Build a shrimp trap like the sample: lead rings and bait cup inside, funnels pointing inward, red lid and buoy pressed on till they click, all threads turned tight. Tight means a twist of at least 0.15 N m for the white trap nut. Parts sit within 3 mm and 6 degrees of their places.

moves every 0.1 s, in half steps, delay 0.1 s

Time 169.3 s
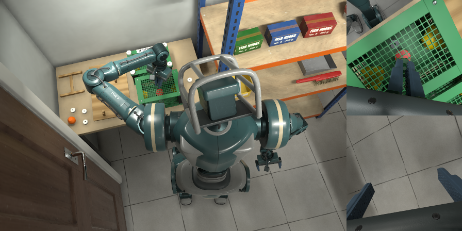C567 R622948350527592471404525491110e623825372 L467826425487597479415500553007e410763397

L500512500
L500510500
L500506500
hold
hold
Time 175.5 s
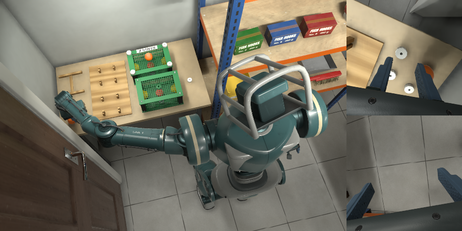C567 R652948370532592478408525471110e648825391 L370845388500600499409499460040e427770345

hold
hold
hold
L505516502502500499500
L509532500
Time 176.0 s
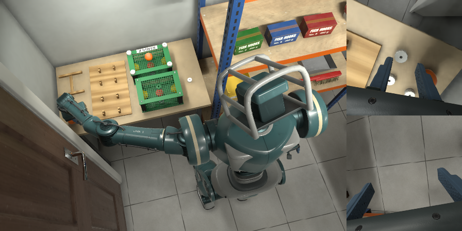C567 R652948370532592478408525471110e648825391 L370847389499600499408499460040e427771345

L509538500
L504532500
L502518499
L500506500500500500482
L500500500
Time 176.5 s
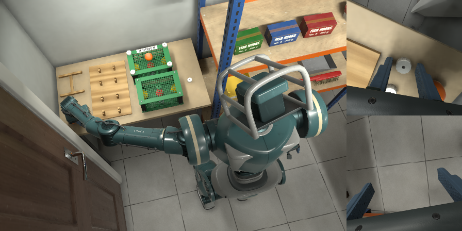C567 R652948370532592478408525471110e648825391 L372855388500600500408500460040e428774346

hold
hold
L500496500500500500490
L500478500500500500490
L500458500500500500490
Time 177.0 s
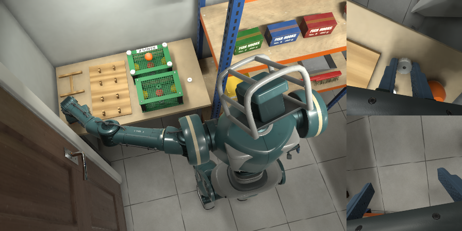C567 R652948370532592478408525471110e648825391 L372854388500600500408500460024e428773345

L502442499
L504434500
L514434502499496498500
L532440507499492498500
L562452512500484500500
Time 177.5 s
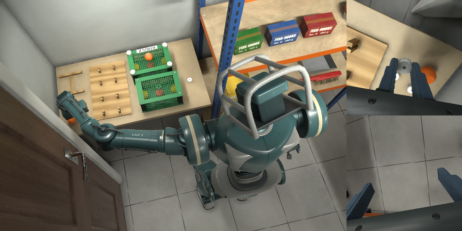C567 R652948370532592478408525471110e648825391 L374838389500600500409500458024e426766337

L589462519500478500500
L604472522499474498500
L611480526499472498500
L614482524499472498500
L614482524499472498500
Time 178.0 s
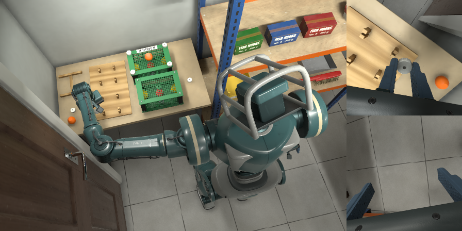C567 R652948370532592478408525471110e648825391 L399829395499600500421499439024e426763325

L614484524499472498500
L613484527501472497500
L615482526501472497500
Re500498500 L614482524499472498500e498494528
L614482524499472498500e498492537
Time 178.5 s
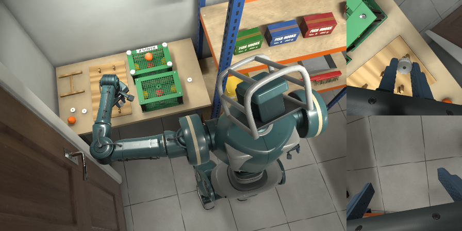C567 R652948370532592478408525471110e648825391 L429824401499600500439500421024e426763327

L612482525499470498500
L612484523499470498500
L612482525499472498500
L612482525499472498500
L612482525500472500500e513492581
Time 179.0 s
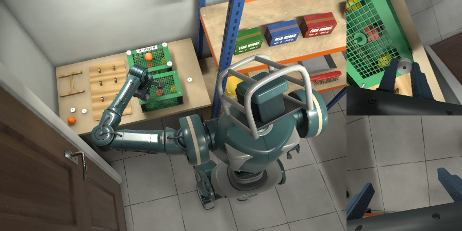C567 R652948370532592478408525471110e648825391 L460819408500600499462499408024e426762343

L612482525500470500500e517488585
L610482524500472500500e523486589
L596486520499476498500
L577494516499480498500
L545510509501488497500
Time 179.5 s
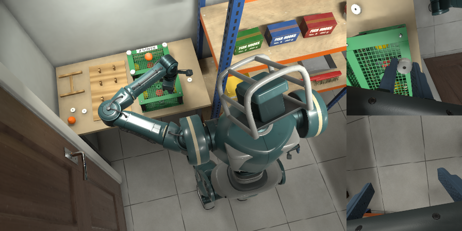C567 R652948370532592478408525471110e648825391 L488815414500600499485499401024e433759366

L518524505502494499500
L503520501
hold
hold
L500500500
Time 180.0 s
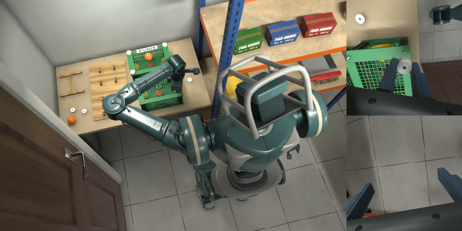C567 R652948370532592478408525471110e648825391 L492819415500600500489500401024e434761368

L500504500
L503518501
L505534502
L504536503
L503530501
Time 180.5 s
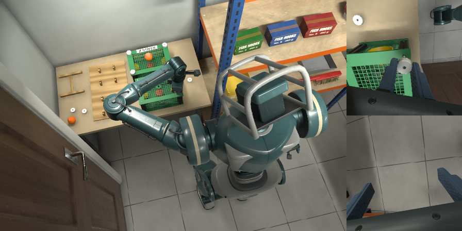C567 R652948370532592478408525471110e648825391 L493824415500600500489500401024e434763368

L501524502
L500518500
L500508500
hold
hold
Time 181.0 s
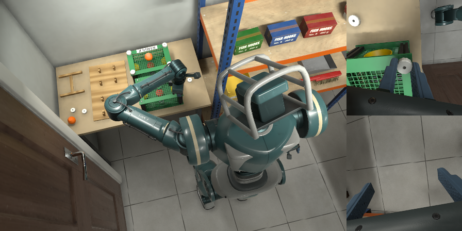C567 R652948370532592478408525471110e648825391 L493828415500600500489500401024e435765369

L500502500498472501508
L498502501498444501500e502496504
L500502500501432502500
L500500500501436502500
L500504500500460500500
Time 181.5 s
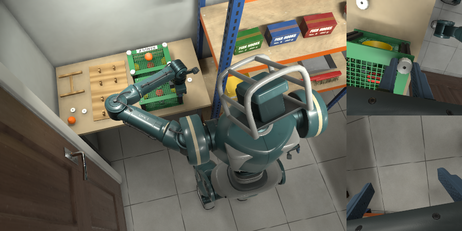C567 R652948370532592478408525471110e648825391 L493828415499600499533500406024e435765369

L500506500500494500500
L500504500500548500500
L498502501500594500500
L498502501500616500500e500494500
L498502501500620500500
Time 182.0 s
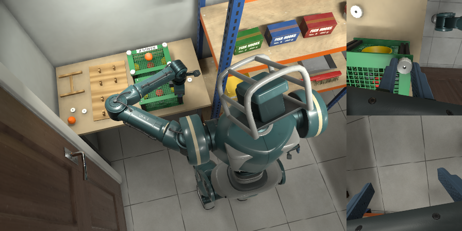C567 R652948370532592478408525471110e648825391 L493829415499600500483500401024e435765369

L500502500500620500500
L500502500500620500500e501492502
L500502500500622500500
L500502500500622500500
L500502500500620500500
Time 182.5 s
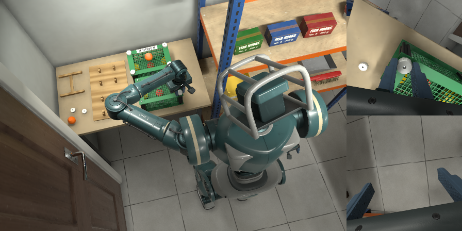C567 R652948370532592478408525471110e648825391 L493829416500600500404500473024e435764369

L499502498500620500500e500494500
L499502498500620500500
L499502498500620500500
L499502498500620500500e501494502
L499502498500620500500
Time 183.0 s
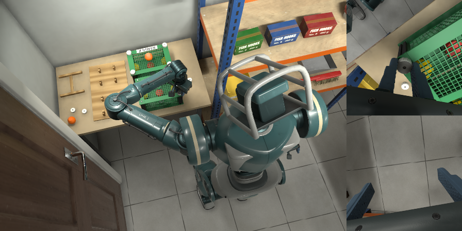C567 R652948370532592478408525471110e648825391 L494829416501600500433500574024e435763369

L497502499501622502500
L497502499501622502500
L497502499501620502500e499494503
L497502499500620500500
L497502499500620500500
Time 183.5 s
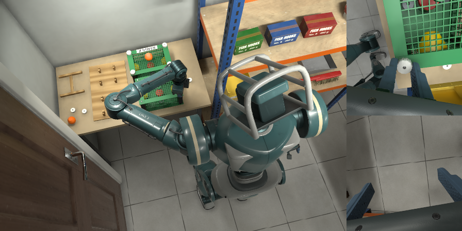C567 R652948370532592478408525471110e648825391 L494829415501600499537500593024e435762370

L496502500501620502500e500494500
L496502500501620502500
L496502500500620500500
L496502500500620500500
L496502502500620500500e500494500
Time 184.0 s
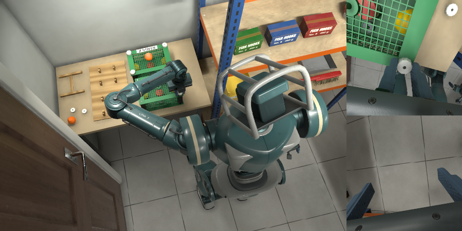C567 R652948370532592478408525471110e648825391 L493829415500600499600500507024e435762370

L496502502500620500500
L496502502502604499510
L498502501502522499509
L501502502502432499500e503498501
L501500502501388502500
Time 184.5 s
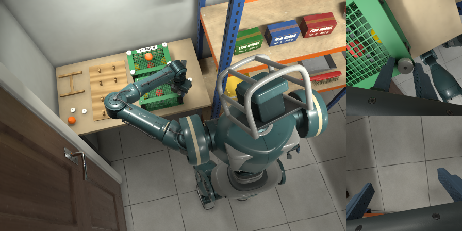C567 R652948370532592478408525471110e648825391 L493830415500600499594499467033e435761370

L501498502500380500500
L500500500500380500500
L500500500500380500500e500500500
L500500500500378500500
L500500500500380500500
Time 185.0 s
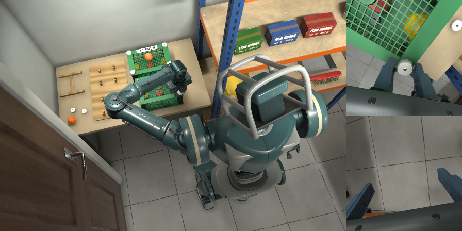C567 R652948370532592478408525471110e648825391 L493829415500600500571500570033e435762369

L500500500500380500500
L500500500500380500500e501500502
L500500500500380500500
L500500500500380500500
L500500500500380500500e501502502
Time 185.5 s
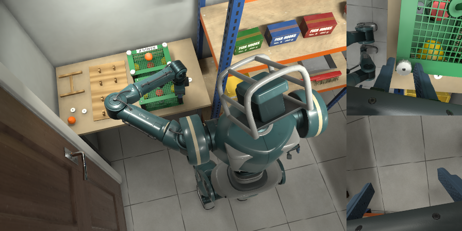C567 R652948370532592478408525471110e648825391 L493829415500600500468500595033e435763369

L500500500500380500500
L500500500499380498500
L500500500499380498500
L500500500500380500500e501500502
L502500499500380500500
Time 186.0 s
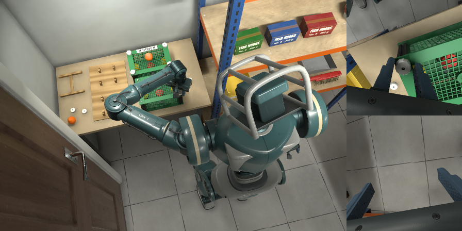C567 R652948370532592478408525471110e648825391 L493829415500600500401500513033e435764369

L502500499500380500500
L500500500500380500500e500502500
L498500501500380500500
L500500500500380500500
L500500500500380500500e500506500
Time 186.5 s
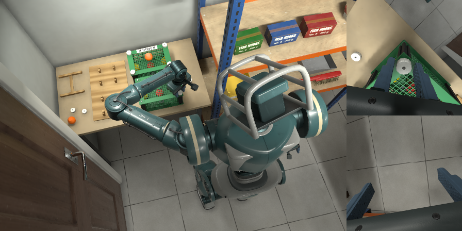C567 R652948370532592478408525471110e648825391 L493829415500600500445500417033e435765369

L500500500500380500500
L500500500500380500500e500502500
L500500500500386500500
L500500500500428500500
L500500500
